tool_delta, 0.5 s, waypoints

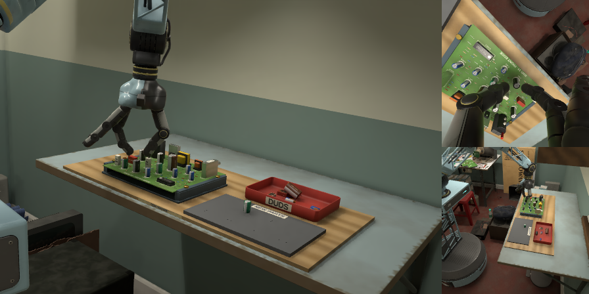R -183 309 1094, -5 100 0, -100 -5 -5, 23, tips 0 -24 175, 30 120 161, 0 22 178, -30 121 161. Base. Camera 1213, 2 26 97, 100 -8 0

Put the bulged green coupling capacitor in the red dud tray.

R466537506501501483501t500500500i500505495m500499500r500505496 B500500500
